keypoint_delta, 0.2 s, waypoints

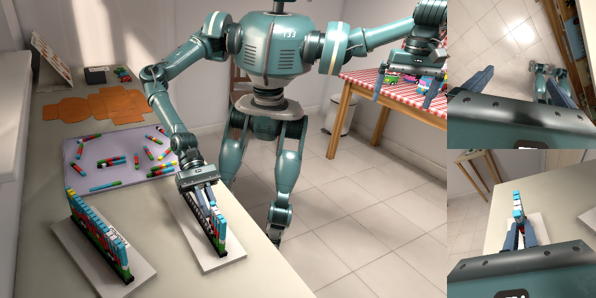R -9 527 571, 40 49 -77, -89 -1 -46, 13. L 472 266 729, 0 100 0, -95 0 30, 110. Base. Camera 628, 2 51 86, 100 -4 0

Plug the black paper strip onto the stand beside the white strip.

R500508500495499497504499502 B500500500
